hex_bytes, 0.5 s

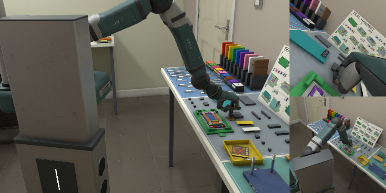R 358 559 1119, 19 98 9, 97 -20 15, 0, tips 21 44 80, 17 48 125, 6 44 75. Base. Camera 573, -1 38 92, 100 3 0

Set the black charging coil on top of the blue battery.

7DD7D07F5800800800FFF8008008008078027F6800800800800800800
